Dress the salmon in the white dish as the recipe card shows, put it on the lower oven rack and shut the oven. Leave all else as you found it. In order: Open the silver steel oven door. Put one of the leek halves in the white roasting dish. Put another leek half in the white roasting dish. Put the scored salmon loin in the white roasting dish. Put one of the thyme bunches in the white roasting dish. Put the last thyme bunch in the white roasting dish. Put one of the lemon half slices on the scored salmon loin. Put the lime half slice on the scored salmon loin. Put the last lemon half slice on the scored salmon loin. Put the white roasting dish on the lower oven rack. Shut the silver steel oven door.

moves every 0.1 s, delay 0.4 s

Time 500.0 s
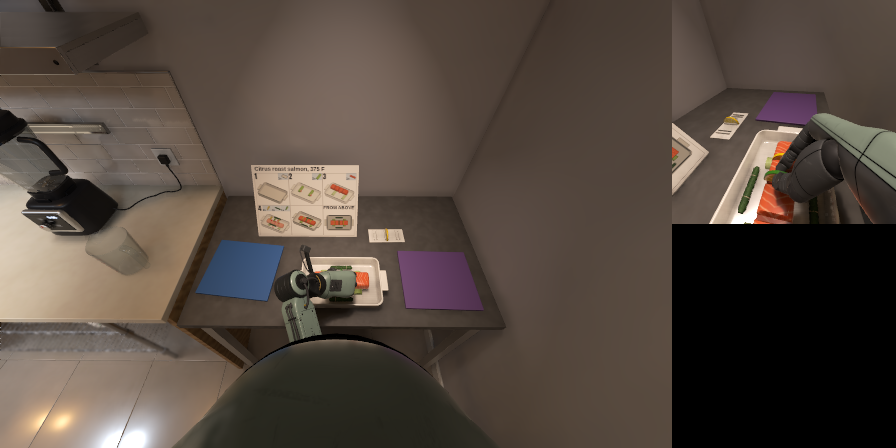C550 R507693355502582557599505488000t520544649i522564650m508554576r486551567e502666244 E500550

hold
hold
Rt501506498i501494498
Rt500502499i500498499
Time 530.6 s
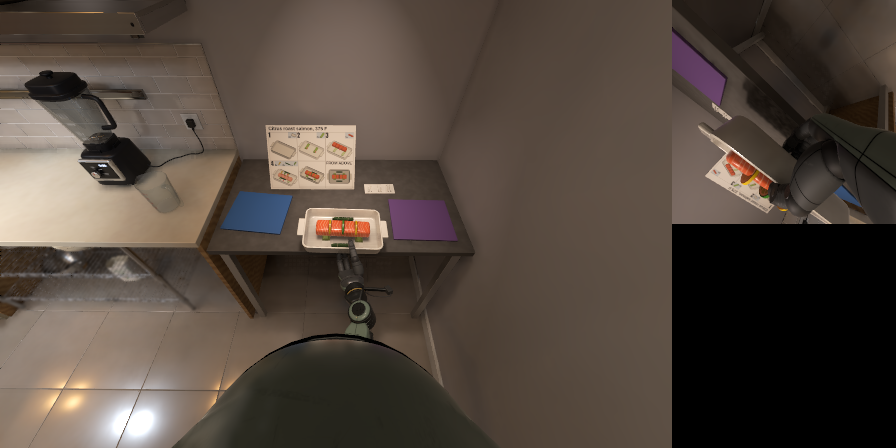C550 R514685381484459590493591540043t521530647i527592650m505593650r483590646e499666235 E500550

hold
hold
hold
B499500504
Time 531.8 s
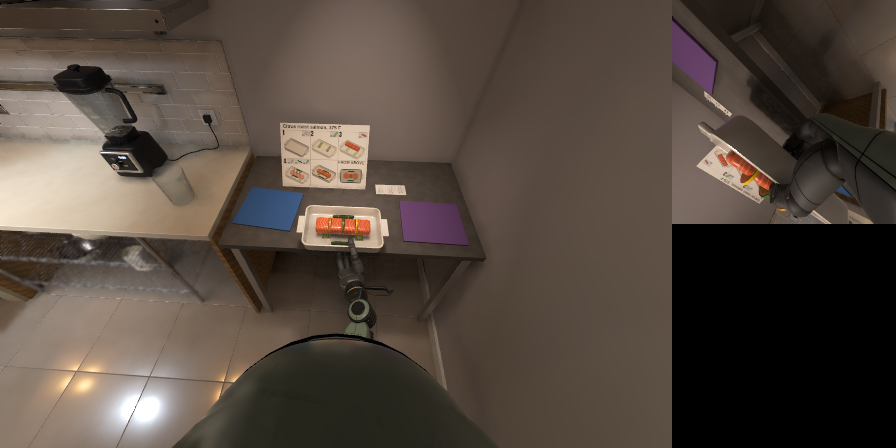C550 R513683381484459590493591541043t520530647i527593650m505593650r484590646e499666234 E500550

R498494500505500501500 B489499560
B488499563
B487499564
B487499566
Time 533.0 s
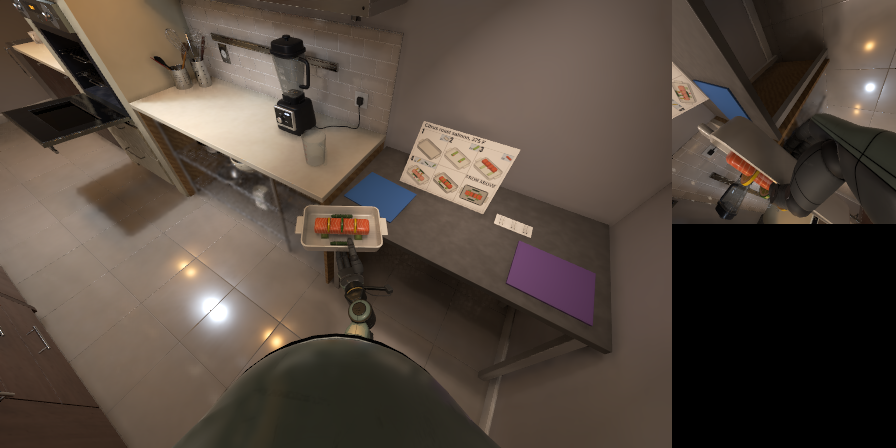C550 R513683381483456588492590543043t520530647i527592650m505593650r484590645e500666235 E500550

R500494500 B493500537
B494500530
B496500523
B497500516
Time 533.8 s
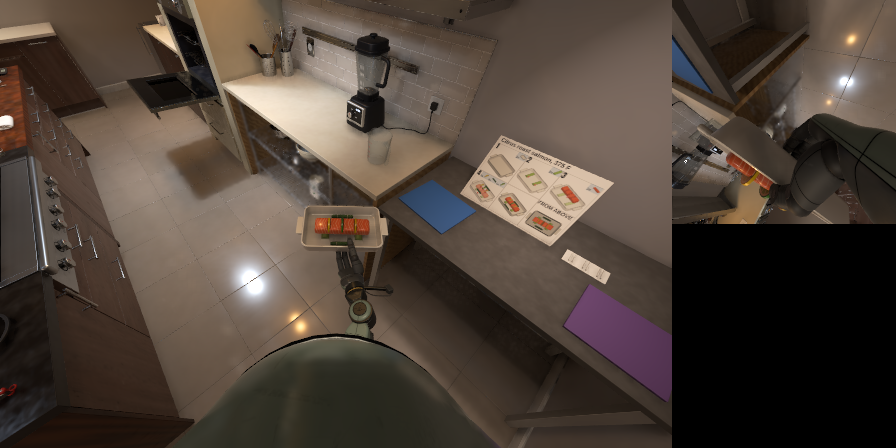C550 R513683381483456588492590543044t519530647i527592650m505593650r484591645e500666235 E500550

B500500527
R496493500 B500500535
Rt502529492 B500500543
B500500549
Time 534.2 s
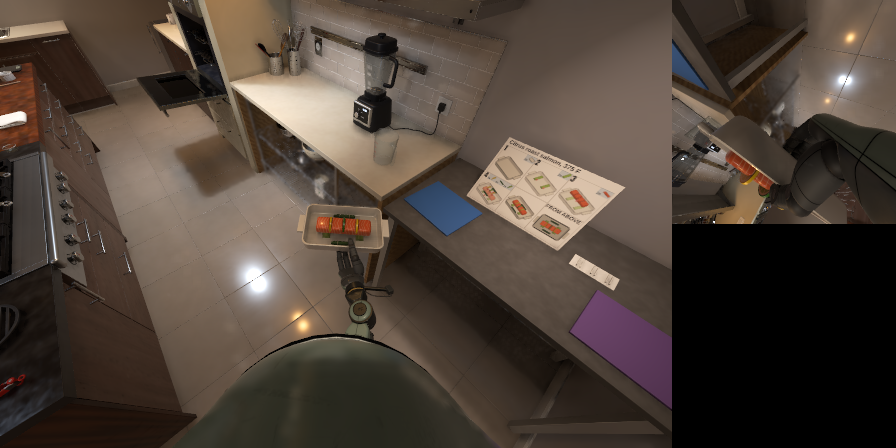C550 R514683381484456588492590543044t519530647i527592650m505593650r484591645e499666234 E500550

R499493500504499501500 B500500554
B500500559
R498493500 B500500563
B500500564
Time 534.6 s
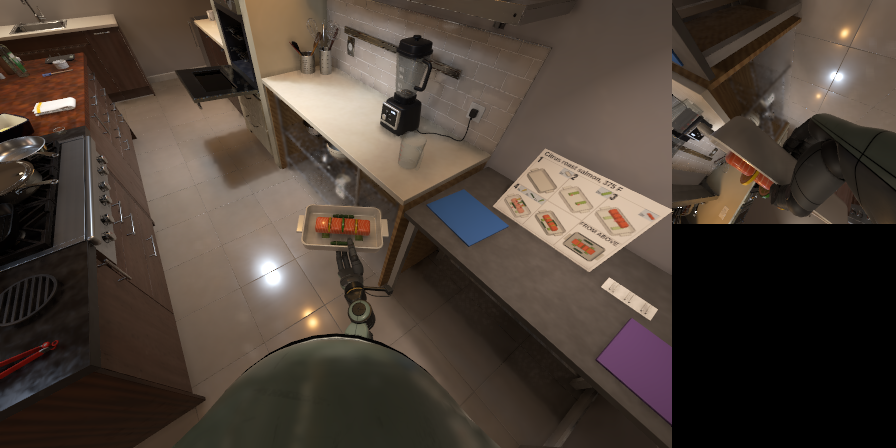C550 R513683381484456588492590543044t519530647i527592650m505593650r484591645e500666234 E500550

B500500564
B500500563
B500500561
B500500558
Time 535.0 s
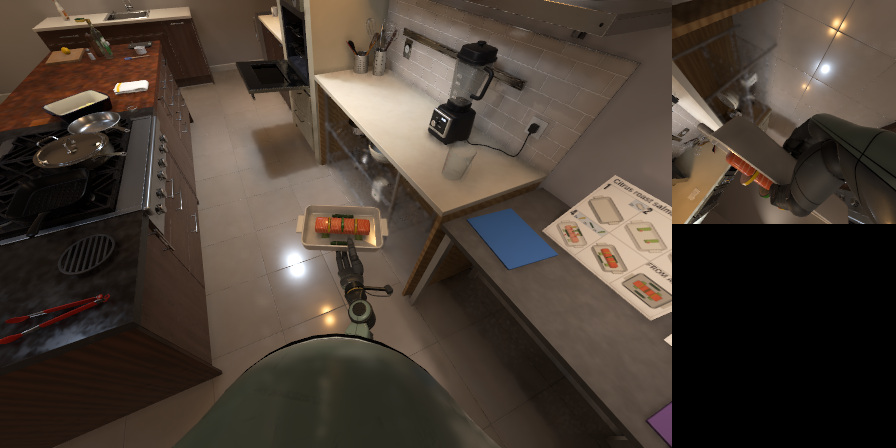C550 R513683381483456588491590543044t519530647i527592650m505593650r484590645e500666234 E500550

B500500553
B500500548
B500500541
B500500533
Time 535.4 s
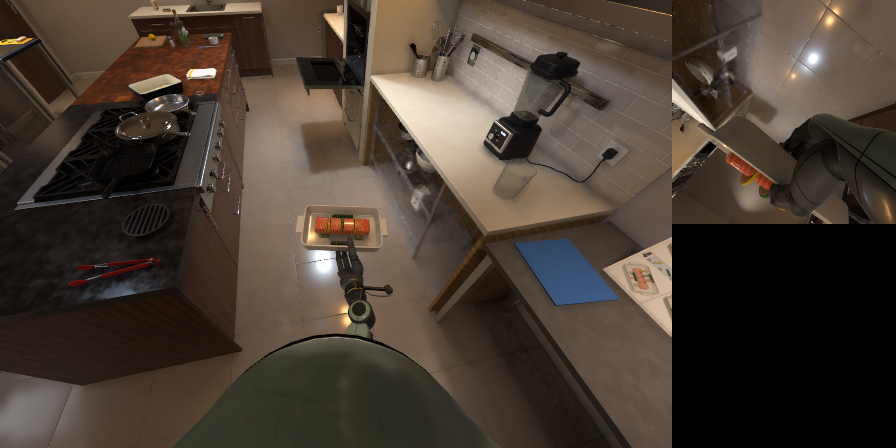C550 R513683381483456588491590543044t519530647i527592650m505593650r484590645e500666234 E500550

R501494500 B500500525
B500500516
R501493500503500500500 B500500507
hold
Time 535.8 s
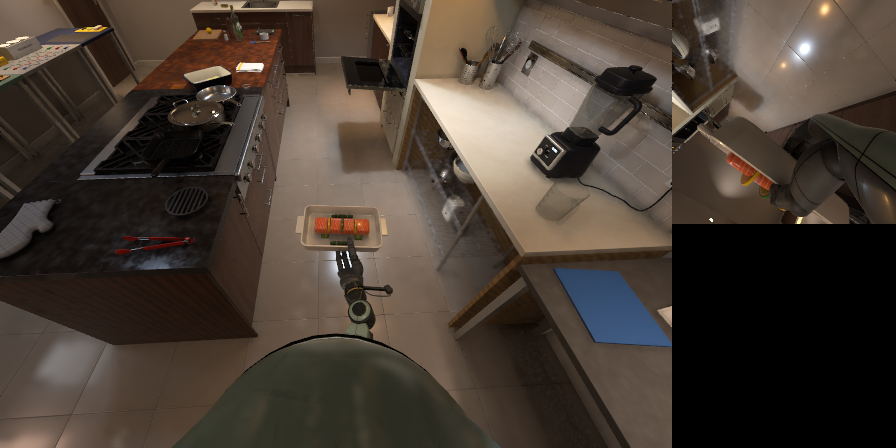C550 R513683381483456588492590543044t519530647i527592650m505593650r484590645e500666234 E500550

R499493499504500501500
R499494500504500502500
R499494500
R499493500504500502500
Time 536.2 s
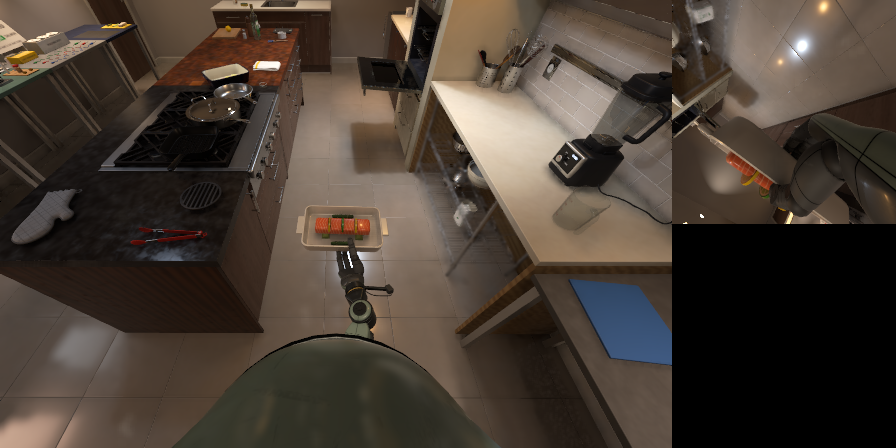C550 R514683381483457589493590543044t519530647i527592650m505593650r484590645e499666234 E500550

hold
hold
R500496499
B502500500
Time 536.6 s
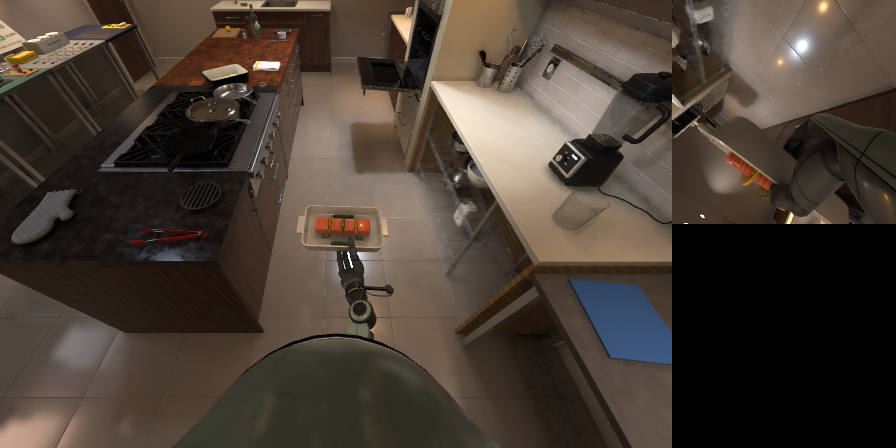C550 R514683381483457588492590543044t519530647i527592650m505592650r484590645e499666234 E500550

B505500500
B509500500
B513500500
B518500501
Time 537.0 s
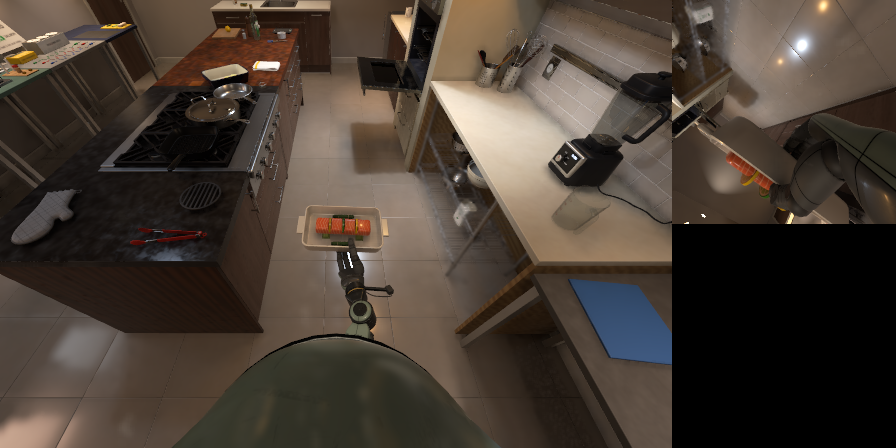C550 R514684380484456588492590543044t519530647i527592650m505593650r484590645e499666234 E500550

B522500501
B526500501
B529500501
R499494501t502528492m501481494 B533500501
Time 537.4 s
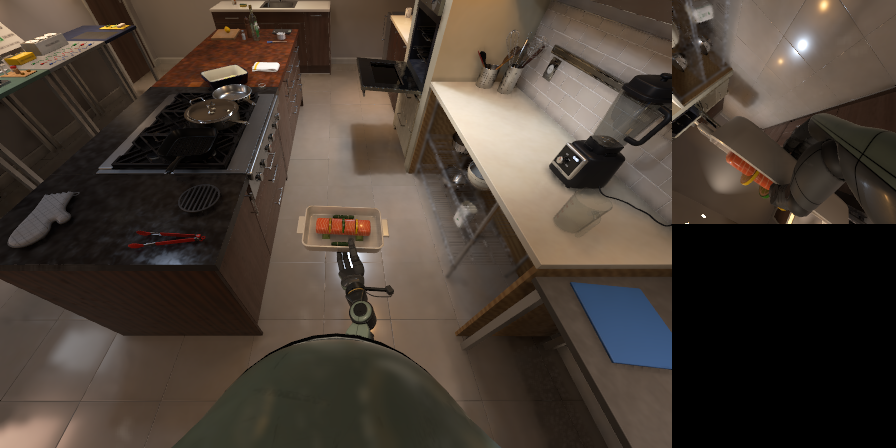C550 R514684381484456588492590543044t519530647i527592650m505592650r484590645e499666233 E500550

B537500500
B541500500
B544500500
B546500501
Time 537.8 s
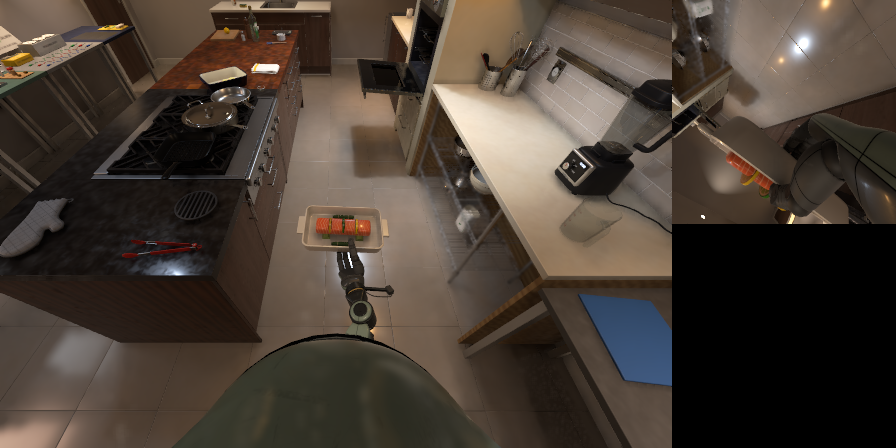C550 R514684381484456588492590543044t519530647i527592650m505592650r484590645e499666233 E500550

B549500501
B552500501
B555500500
B557500500
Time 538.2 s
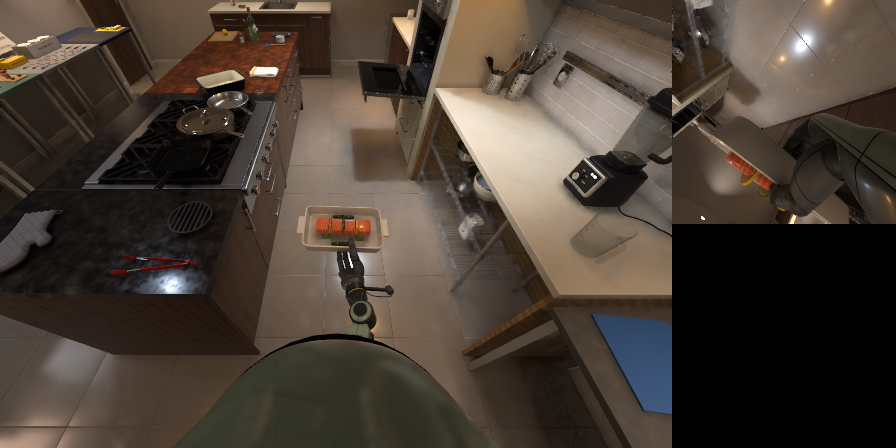C550 R514684381484456588492590543044t520530647i527592650m505592650r484590645e499666232 E500550

B559500500
B561500501
B563500501
B564500500
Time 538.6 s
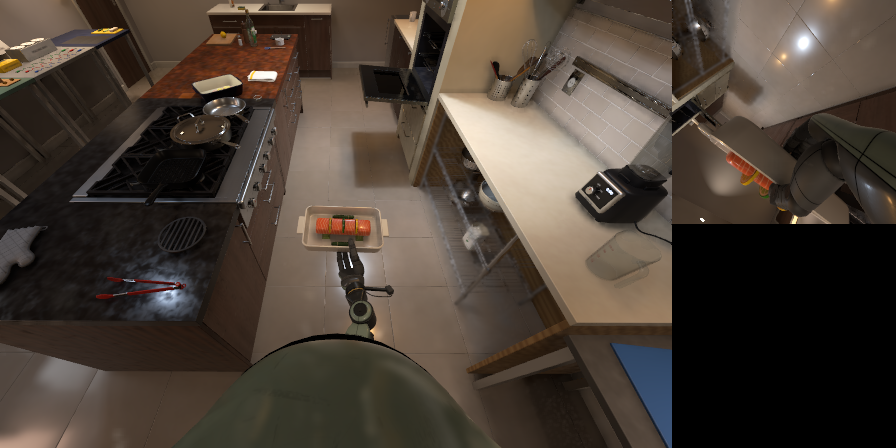C550 R514684381484456588492590543044t520530647i527592650m505592650r484590645e499666231 E500550

B564500500
B566500501
B567500501
B566500500
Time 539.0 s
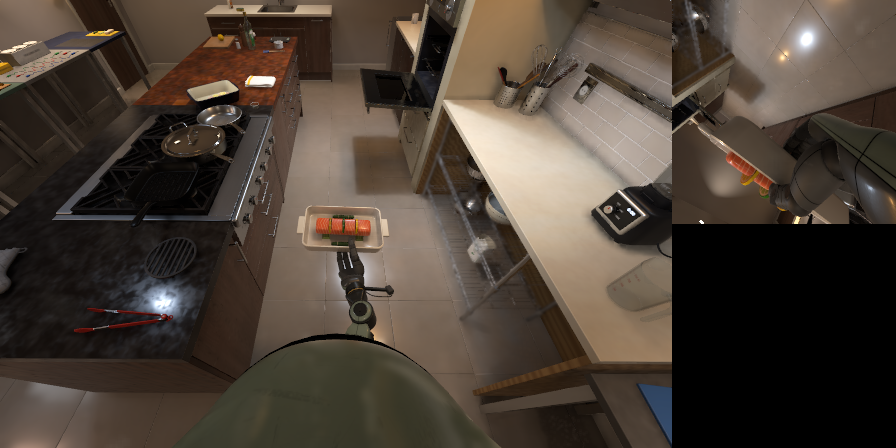C550 R514684381484456588492590543044t520530647i527592650m505592650r484590645e499666231 E500550

B566500500
B566500501
B565500501
B565500500
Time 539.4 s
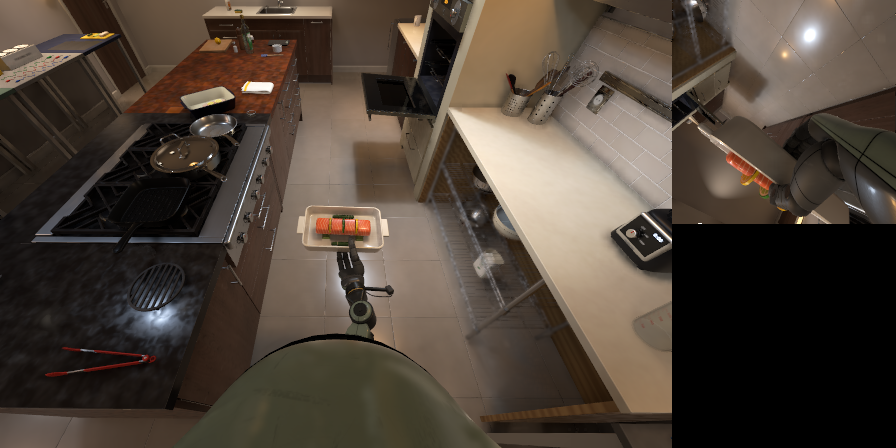C550 R514684380484456588492590543044t520530647i527592650m505592650r484590645e499666230 E500550

B563500500
B562500501
B560500501
B558500500
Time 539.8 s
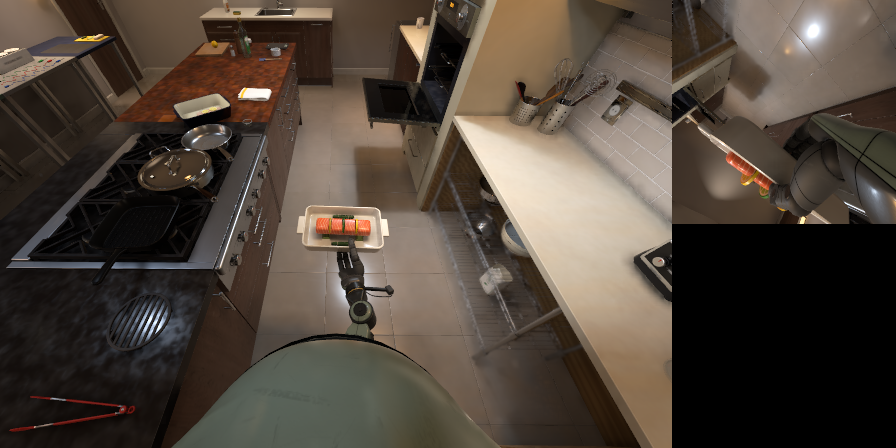C550 R514684381484456588492590543044t520530647i527592650m505592650r484590645e499666231 E500550

B557500500
Rt500528493i500471492 B555500500
B552500500
B549500501
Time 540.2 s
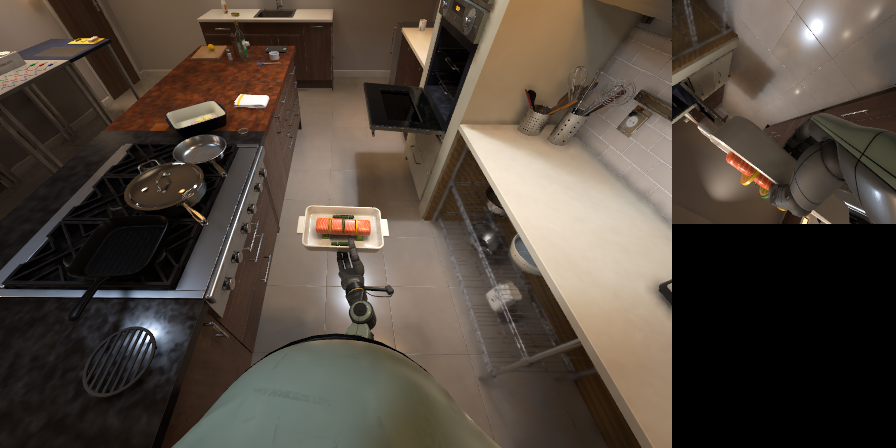C550 R514684380484456588492590543044t520530647i527592650m505592650r484590645e499666231 E500550

B546500501
B542500500
B539500500
B536500500
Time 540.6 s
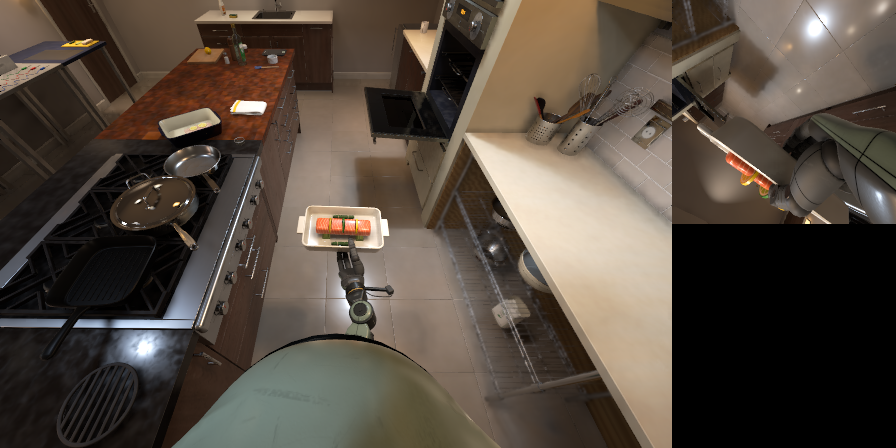C550 R514684380484456588492590543044t520529648i527592650m505592650r484590645e499666231 E500550

B532500500
B528500500
B525500501
B521500501
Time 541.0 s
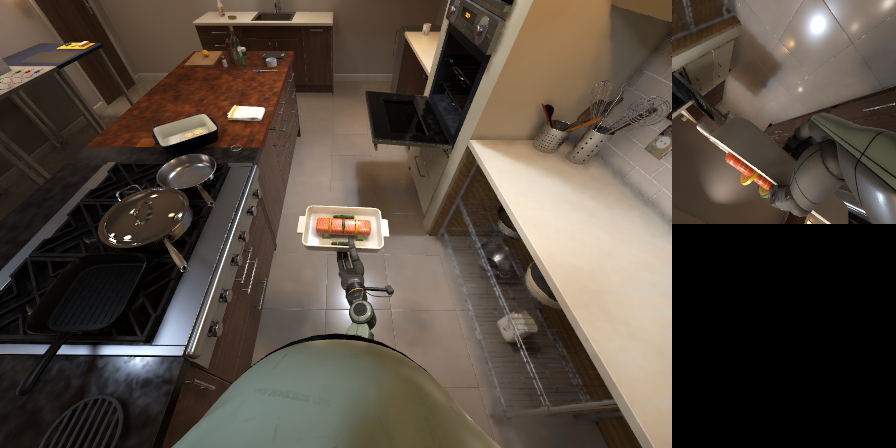C550 R514684380484456588492590543044t519528648i527592650m505592650r484590645e499666232 E500550

B517500500
B512500500
B508500500
Rt502529492 B504500499
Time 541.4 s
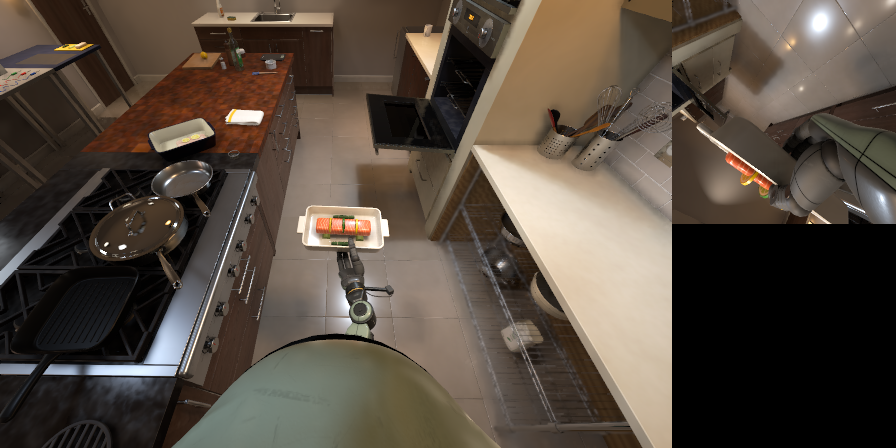C550 R514684380484456588492590543044t519528648i527592650m505592650r484590645e499666233 E500550

B502500499
B504500500
B508500500
B513500500
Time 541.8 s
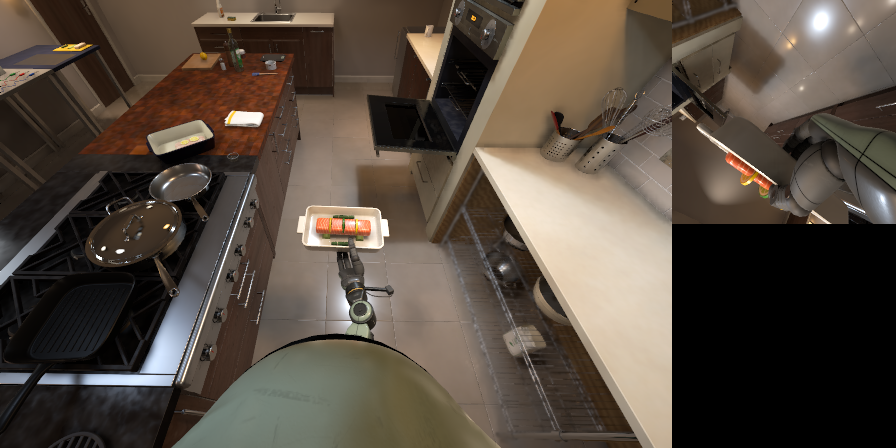C550 R514684380484456588492590543044t519528648i527592650m505592650r484590645e499666234 E500550

B517500500
B521500500
B525500500
B528500500
